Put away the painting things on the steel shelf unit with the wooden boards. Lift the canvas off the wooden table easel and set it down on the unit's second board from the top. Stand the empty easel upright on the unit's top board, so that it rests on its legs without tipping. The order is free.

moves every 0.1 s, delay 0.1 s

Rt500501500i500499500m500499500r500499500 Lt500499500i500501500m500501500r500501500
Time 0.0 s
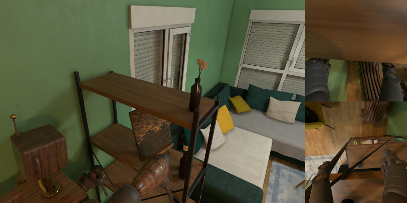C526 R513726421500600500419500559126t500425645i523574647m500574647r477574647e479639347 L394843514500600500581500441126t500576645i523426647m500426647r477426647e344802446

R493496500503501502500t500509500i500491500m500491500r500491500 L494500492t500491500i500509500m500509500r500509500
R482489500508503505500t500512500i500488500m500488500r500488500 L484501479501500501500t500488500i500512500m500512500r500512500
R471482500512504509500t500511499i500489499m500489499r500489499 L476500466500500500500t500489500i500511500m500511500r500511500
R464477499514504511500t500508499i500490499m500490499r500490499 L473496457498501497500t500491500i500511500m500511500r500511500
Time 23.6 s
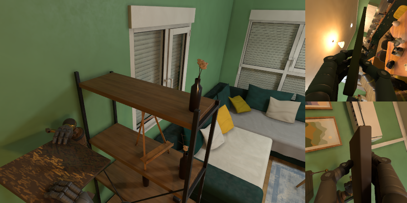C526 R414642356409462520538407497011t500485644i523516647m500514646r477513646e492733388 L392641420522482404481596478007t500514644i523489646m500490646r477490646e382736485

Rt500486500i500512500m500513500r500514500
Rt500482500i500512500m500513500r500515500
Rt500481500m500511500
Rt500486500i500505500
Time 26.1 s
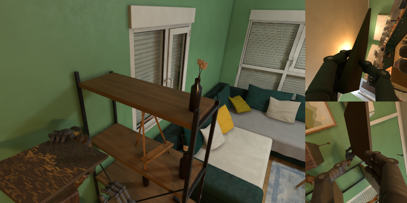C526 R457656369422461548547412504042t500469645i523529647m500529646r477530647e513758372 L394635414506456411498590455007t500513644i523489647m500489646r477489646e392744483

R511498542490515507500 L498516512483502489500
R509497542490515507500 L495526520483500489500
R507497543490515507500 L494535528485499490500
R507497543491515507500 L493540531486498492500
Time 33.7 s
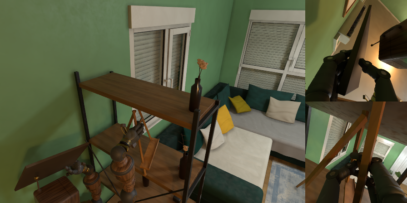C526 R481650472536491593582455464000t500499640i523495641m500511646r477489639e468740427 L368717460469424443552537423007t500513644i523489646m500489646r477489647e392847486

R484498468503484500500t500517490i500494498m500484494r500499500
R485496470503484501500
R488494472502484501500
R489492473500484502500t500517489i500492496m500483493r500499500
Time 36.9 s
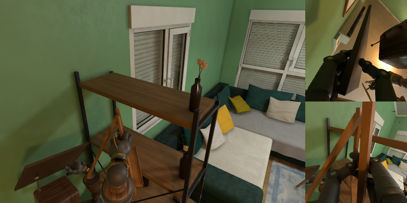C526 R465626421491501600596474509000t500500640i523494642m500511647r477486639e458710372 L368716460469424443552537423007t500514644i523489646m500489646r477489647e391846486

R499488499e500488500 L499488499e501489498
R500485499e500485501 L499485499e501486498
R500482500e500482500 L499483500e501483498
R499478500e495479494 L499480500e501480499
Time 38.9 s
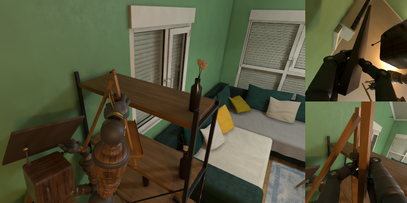C526 R465581421492501600596474508000t500500640i523494642m500511647r477486639e452665364 L367671460469424443552537423007t500514644i523489646m500489646r477489646e392802487

R500476500e499478499 L499477500e502477500
R499477499e501478501 L499478500e501478499
R499477499e500479501 L499478499e501478499
R500476499e499478499 L499477499e502477500
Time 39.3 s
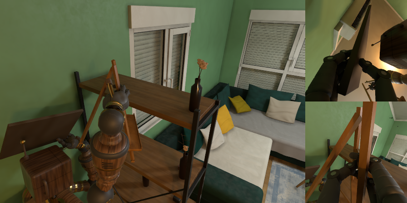C526 R465571420491501600596474509000t500500640i523494642m500511647r477486639e452656365 L367662460469424443552537423007t500514644i523489646m500489646r477489646e392792487

R499476499e499478499 L500476499e502476500
R499476499e500478500 L500476500e502477500
R499476499e500478501 L499477500e501477500
R499476500e501478501 L499478500e501478499
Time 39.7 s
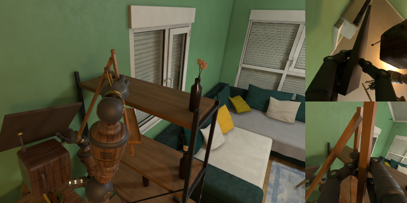C526 R465561420492501600596474508000t500500640i523494642m500511647r477486639e452646364 L368651460469424443552537423007t500514644i523489646m500489646r477489646e392782487

R499476500e499478500 L499476499e502477500
R499476499e500478500 L499477499e502477500
R499476499e500478500 L499477499e501478500
R499476499e500478500 L499477499e501478500
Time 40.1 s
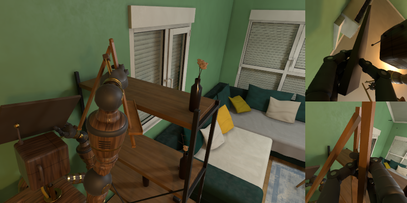C526 R465551421492501600596474508000t500500640i523494642m500511647r477486639e452636364 L368641460469424443552537423007t500514644i523489646m500489646r477489646e392772487

R499477499e501479501 L499477500e501478499
R499477499e500479500 L499477500e502478500
R500476500e500479500 L500477500e502478499
R500476499e500478500 L500477499e502478499
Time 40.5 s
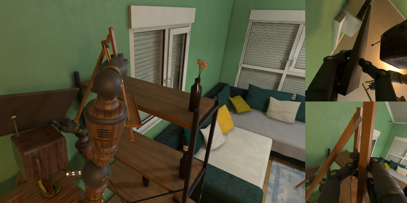C526 R465542421491501600596474509000t500500640i523494642m500511647r477486639e452626365 L367631460469424443552537423007t500514644i523489646m500489646r477489646e392762487

R499477499e500478501 L499477499e501478499
R499478499e502479503 L499478499e500479499
R499480499e511482514 L499481499e500482498
R499483500e520486525 L499484500e500485496
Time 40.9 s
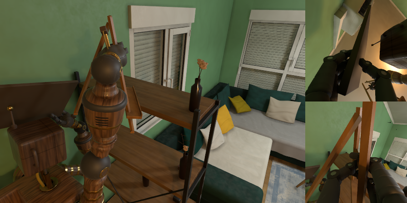C526 R465532420491501600596474509000t500500640i523494642m500511647r477486639e452616365 L368622460469424443552537423007t500514644i523489646m500489646r477489646e392753487

R500488501e515489519 L500487501e500488497
R501491501e505491506 L500491501e500491498
R500494500e501495501 L499494500e501495499
Re500498500 L498496498
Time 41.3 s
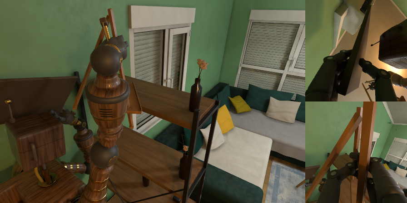C526 R466527421492501600596475509000t500500640i523494642m500511647r477486639e458611372 L368618460469424443552537423007t500514644i523489646m500489646r477489646e391747486

R497498497
hold
hold
hold
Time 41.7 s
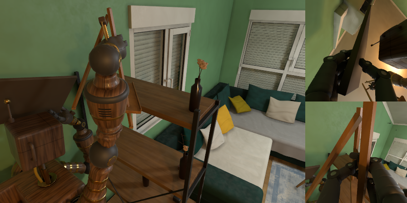C526 R465527420491501600596474509000t500500640i523494642m500511647r477486639e458611372 L367617460469424443552537423007t500514644i523489646m500489646r477489646e391747486

L500498500
R499494500e499494499 L500494500e501494499
R499486499e499487499 L499487499e501487499
R498482498e500482500 L498482498e501483499
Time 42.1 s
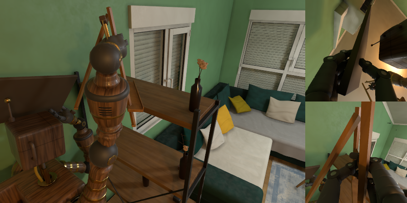C526 R466525421491501600596474509000t500500640i523494642m500511647r477486639e458610372 L368615460469424443552537423007t500514644i523489646m500489646r477489646e392746486

R498484498e501484501 L498484498t500478490e501485499
R499490499e502491502 L499491499e500492498
hold
L500499501
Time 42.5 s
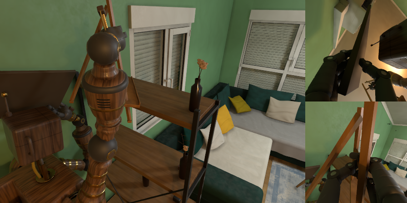C526 R465520420492501600596474509000t500500640i523494642m500511647r477486639e458604372 L367610460469424443552537423007t500514644i523489646m500489646r477490646e391740486

hold
hold
R499495499503500500500
R501492499505500501500
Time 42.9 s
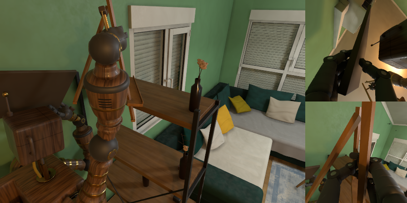C526 R466520421491501600596474508000t500500640i523494642m500511647r477486639e458604372 L368610460469424443552537423007t500514644i523489646m500489646r477490646e391740486

R504490501507501502500
R506488503509501502500
R507487504510501502500
R509486505511501502500
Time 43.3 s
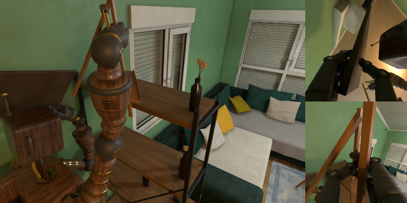C526 R468516421493490599597476505000t500500640i523494642m500511647r477486639e462605377 L367610460469424443552537423007t500514644i523489646m500489646r477490646e391740486

R512484507513502502500
R515483509513505502500
R520487515509509500500
R524493522505512498500
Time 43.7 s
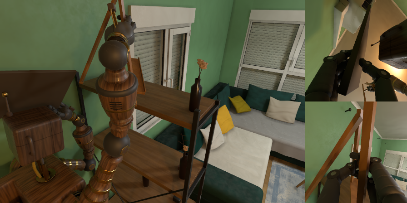C526 R474509425499473596598479495000t500500640i523494642m500511647r477486639e467609384 L368610460469424443552537423007t500514644i523489646m500489646r477490646e391740486

R526502526501513497500
R525508526498513497500
R525513528497514498500 L500499500
R525515528497514500500
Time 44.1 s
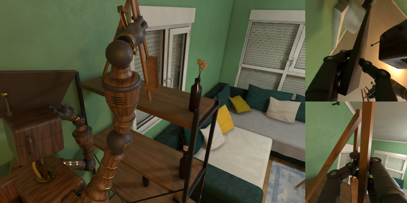C526 R486511437517473595594475476000t500501640i523494642m500511647r477486639e469611390 L367610460469424443552537423007t500514644i523489646m500489646r477490646e391740486

R523516528498512501500
R521515526499511501500
R519515523501509501500
R516514520502507501500
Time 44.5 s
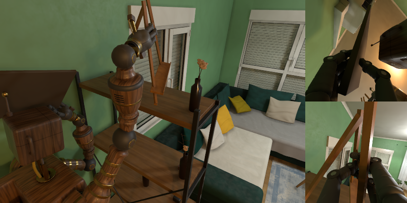C526 R497519449534477591589476461000t500501640i523494642m500511647r477486639e472617401 L368610460469424443552537423007t500514644i523489646m500489646r477490646e392740486

R514512516502506502500
R511510513502506502500
R508508510502504501500
R505506507501503500500
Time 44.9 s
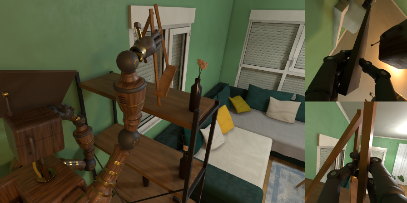C526 R503525457543476587585479452000t500501640i523494642m500511647r477486639e475623410 L368610460469424443552537423007t500514644i523489646m500489646r477490646e392740486

R502503503501502500500
hold
hold
hold
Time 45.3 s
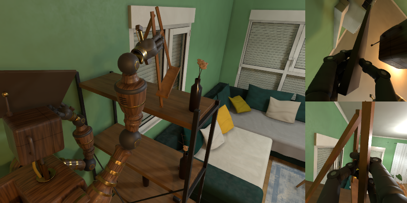C526 R505526458545475586584480450000t500501640i523494642m500511647r477486639e476626413 L368610460469424443552537423007t500514644i523489646m500489646r477490646e392740486

hold
R498498499
R498498499 Li500517492m500519490r500519489
R498498499
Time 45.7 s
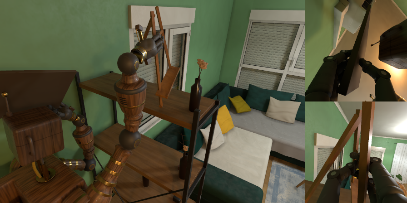C526 R504526458545475586584480450000t500501640i523494642m500511647r477486639e476626412 L368610460469424443552537423007t500514644i523489646m500489646r477490646e392740486

hold
hold
R500499503
R501501508501499500500
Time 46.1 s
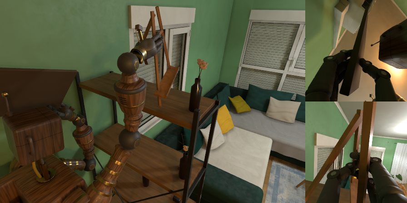C526 R504526458545475586584480450000t500501640i523494642m500511647r477486639e476626412 L368610460469424443552537423007t500514644i523489646m500490646r477490646e392740486

R502503510
R503503510500499501500
R502504507500499500500
R499505504
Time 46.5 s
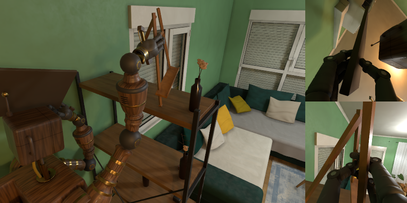C526 R506528463544476587585481452000t500501640i523494642m500511647r477486639e476627414 L368610460469424443552537423007t500514644i523489646m500490646r477490646e392740486

R498505509500499498500
R498505517499499497500
R497507528498499495500
R496510536498499494500
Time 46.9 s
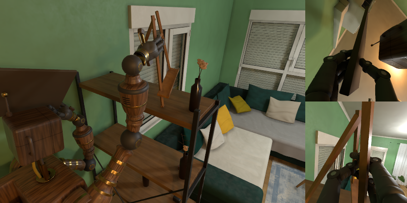C526 R505530468542476588585477453000t500501640i523495642m500511647r477486639e476630417 L368610460469424443552537423007t500514644i523489646m500490646r477490646e392740486

R496513540498500494500
R497514536498500494500
R495512522499500494500
R493507508500501495500t500516490i500490495
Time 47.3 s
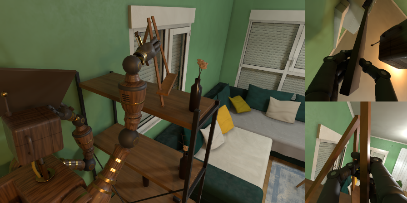C526 R502535484539477589583466455000t500501640i523497644m500512647r477486639e474633423 L367610460469424443552537423007t500514644i523489646m500490646r477490646e392740486

R493505502501501496500 Lm500518491r500518491
R494505501501500497500t500512493i500491496m500485495
R496505502501500498500t500504497i500497498m500495498
R498505502502500498500t500499500i500501500m500501500r500501500
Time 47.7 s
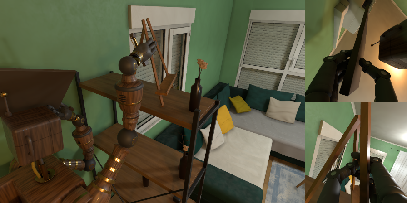C526 R497537485539478589580460455000t500501640i523497644m500512647r477487639e472635426 L367610460469424443552537423007t500514644i523489646m500490646r477490646e392740486

Rt500498500i500502500m500502500r500502500
Rt500497500i500503500m500503500r500504500
Rt500496500i500504499m500502499r500504500
Rt500483503i500519501m500509499r500526505
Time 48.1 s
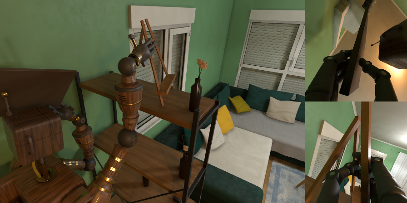C526 R496537486539477589579459455002t500498640i523500645m500518648r477490639e472636427 L367610460469424443552537423007t500514644i523489646m500490646r477490646e392740486

Rt500470504i500526501m500516498r500536506
Ri500533500m500520498r500535506
Rt500483502i500525499m500516498r500521503
Rt500493501i500508501m500502500
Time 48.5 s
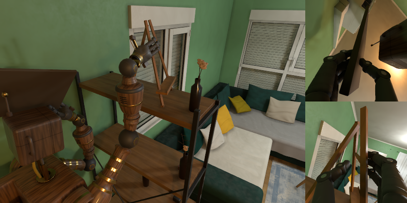C526 R498538486539476589580460454044t500473644i523529645m500535646r477524646e472637427 L368610460469424443552537423007t500514644i523489646m500490646r477490646e392740486

Ri500497502m500493501
Rm500491501
hold
Ri500498500
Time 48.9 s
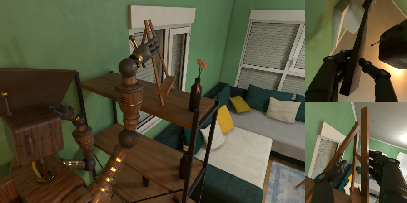C526 R497538486539476589579460454044t500469645i523531647m500531647r477529646e472637427 L367610460469424443552537423007t500514644i523489646m500490646r477490646e392740486

hold
hold
hold
hold
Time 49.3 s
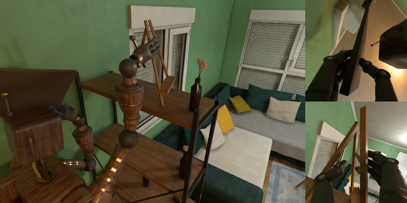C526 R497538486539476589580460454042t500469645i523530647m500530647r477529646e472637428 L368610460469424443552537423007t500514644i523489646m500490646r477490646e392740486

hold
hold
R501500499
R501500500
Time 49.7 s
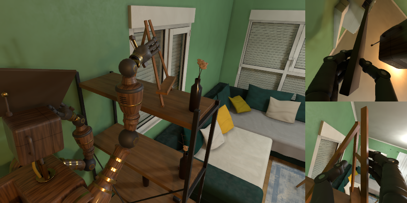C526 R497538486539476589579460454042t500469645i523530647m500530647r477529646e472637428 L367610460469424443552537423007t500514644i523489646m500490646r477490646e392740486

hold
hold
hold
R500500491 L501502502498502502500
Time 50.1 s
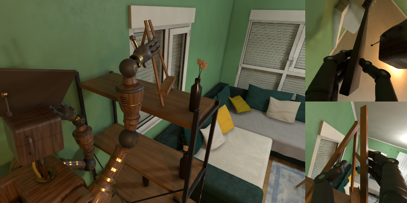C526 R498538486539476589579460454042t500469645i523530647m500530647r477529646e472637428 L367610460469424443552537423007t500514644i523489646m500490646r477490646e392740486

R500500482 L502505505497503504500
R498500475 L504507507496504506500
R494499471 L506508509495506507500
R491498467 L506511512494507508500
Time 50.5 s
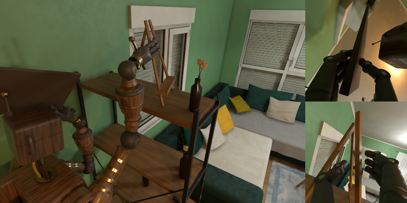C526 R497538478539476589579460454042t500469645i523530647m500530647r477529646e474638427 L369613463472420448545537419007t500514644i523489646m500490646r477490646e390744484

R488499463 L507514513494507510500
R486504459499499499500 L509517515493508512500
R485511457499497498500 L510519516492509512500
R486522460499495496500 L512522516493510513500
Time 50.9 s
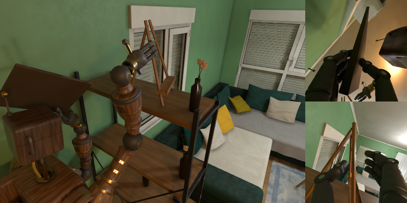C526 R492539462538475589579459455042t500469645i523530647m500530647r477529646e478638424 L373620470480411459529534411007t500514644i523489646m500490646r477490646e385754476

R489533464499494494500 L514524515494511514500
R492542472498493492500 L514527514495512513500
R494547480496492491500t500504500i500495500m500496500r500497500 L513529513495513512500
R495549486496492490500t500512500i500487500m500488500r500489500 L513533512496514512500
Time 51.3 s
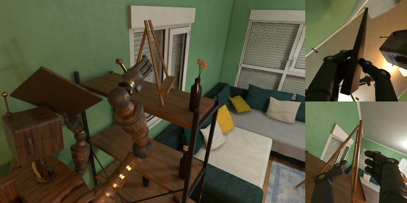C526 R487555447527473593578450463042t500469645i523530647m500529647r477529646e489647421 L379631477492405469506530405007t500514645i523489646m500490646r477490646e373765468

R495550489496492489500m500488500 L513536510497514512500
R497549493495493489500t500512500i500488500m500488500r500489500 L513542508497513511500
R498546496495494490500t500505500i500494499m500495500r500496500 L513547507497512509500t500476489i500518492r500517492
R499541498495495491500t500505500i500495499m500495500r500496500 L513549505498508507500
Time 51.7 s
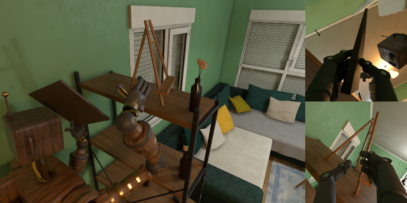C526 R485577443513476596572436474017t500481645i523516647m500516647r477518646e505665413 L385649481504403475482524405007t500515645i523489646m500490646r477490646e359774456

R500537499495496492500t500501500i500499500m500499500r500499500 L513550503500504506500
R500531499496497493500t500505498i500497499m500497499r500498499 L512551502502499505500
R499526500496497494500t500502500i500499500m500499500r500498500 L512551502503494503500
R498520500497498496500t500504499i500498499m500497499 L512550501504489502500
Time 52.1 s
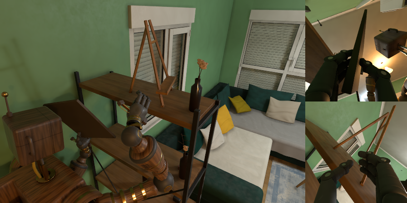C526 R485592443506481598565427481011t500485644i523513646m500514646r477516646e514680401 L391672483512404474477523406007t500515645i523489647m500490646r477491646e347779442

R499515500498498497500t500509497i500496499m500495498r500496499 L512547500505485503500
R500508500t500500501i500500501m500500501r500498501 L512541500505483503500
Rt500501500i500499500m500499500r500499500 L513535500505483503500
R499500500t500496502i500502501m500502501r500500501 L513528501506483504500
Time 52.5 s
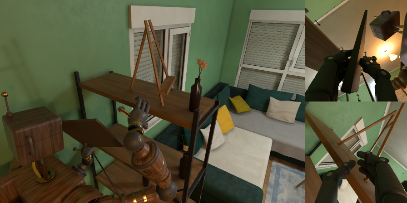C526 R485598443503483598563424485005t500489644i523511646m500511646r477513646e518686394 L397692483522407471497529404007t500515645i523489647m500490646r477491646e338780436

L513523501506483505500
L513518500507483505500
L514514500507484505500
L514511500508484504500
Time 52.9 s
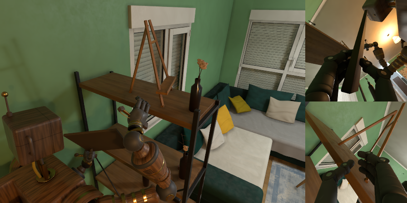C526 R484598443503483598563424485008t500486645i523512647m500512646r477513647e518686394 L403702483537413469519540410007t500515645i523489647m500490646r477491646e333780436

L513508500509484504500
L513506500509484504500
L513505499509485504500
L513504499509485505500i500518490r500515492
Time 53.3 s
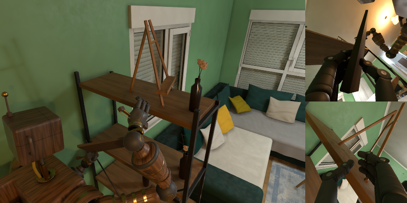C526 R485598443503483598563424485008t500486645i523513647m500512646r477513647e518686394 L410707483551420468536553423007t500515645i523489647m500490646r477491646e330779437

L514503499510485505500
L514502500510486506500
L514501500509486507500
L514501500509486508500
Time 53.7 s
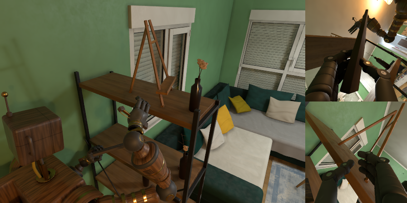C526 R485598443503483598563424485008t500486645i523513647m500512646r477513647e518686394 L416708484565431470545568442007t500515645i523489647m500490646r477491645e329779438

L514500501509486508500
L514499501509486508500
L513499501509487508500
L512498502509487509500
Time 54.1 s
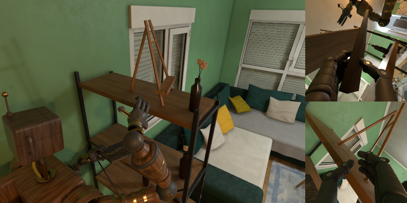C526 R484598443503483598563424485008t500486645i523513647m500512646r477513647e518686394 L423709484580444476545581462007t500515645i523489647m500490646r477491645e328779438

L512498502509487509500
L511498502509488509500
L509498503508489508500
L507498503507490507500
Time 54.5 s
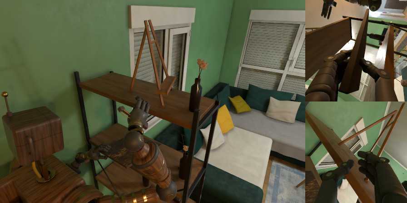C526 R485598443503483598563424485008t500486645i523513647m500512646r477513647e518686394 L429709486591460486537591481007t500515645i523489647m500490646r477490646e330779438

L506498503507491507500
L505498503506493506500
L504498503504494505500
L503498502504495504500
